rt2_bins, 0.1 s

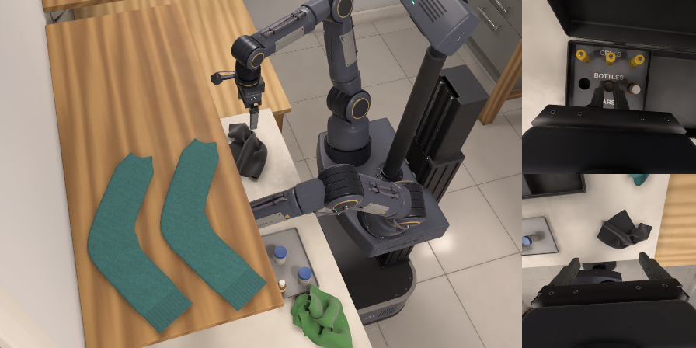R 410 -176 287, 0 0 -100, 0 -100 0, 110. L 670 172 79, 41 0 -91, 0 -100 0, 15. Base. Camera 724 825 1466, -20 -54 -82, -95 30 3

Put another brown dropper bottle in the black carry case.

0 128 128 128 128 128 128 0 128 128 126 128 128 128 255 128 128 128
